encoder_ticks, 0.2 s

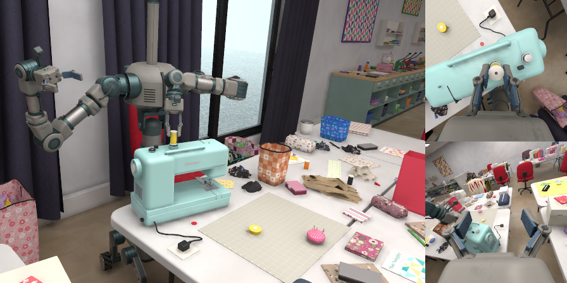R joints 13 49 62 121 -80 85 4, 357 -476 550, 89 45 -7, 42 -87 -27, 96. L joints 97 6 -80 103 -106 92 73, 438 -113 353, 37 -17 -92, -39 -92 1, 27. Torso joints 377. Base. Camera 1610 -759 793, -77 55 -33, 56 83 7
2191,2609,2750,3425,1134,3014,2094,96,3146,2120,1141,3225,846,3094,2877,27,377,0,0,2048

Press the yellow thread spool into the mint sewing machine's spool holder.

2191,2609,2750,3425,1134,3014,2093,96,3145,2121,1140,3226,844,3093,2877,0,377,0,0,2048
